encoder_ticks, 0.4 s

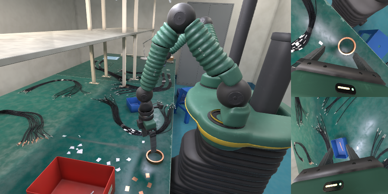R joints 76 41 47 117 -8 15 -155, 496 -393 934, 49 16 -86, -73 -47 -50, 50. L joints -6 37 -1 129 16 22 23, 356 146 830, -12 -8 -99, -54 84 0, 110. Torso joints 654. Base. Camera 259 790 1362, 18 -89 -41, -97 -22 6
2910,2513,2579,3377,1953,2221,289,50,1977,2468,2036,3511,2226,2294,2315,110,654,0,0,2048

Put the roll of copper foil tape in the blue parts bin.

2910,2514,2578,3377,1952,2221,289,50,2039,2536,2074,3566,2237,2172,2264,110,654,0,0,2048
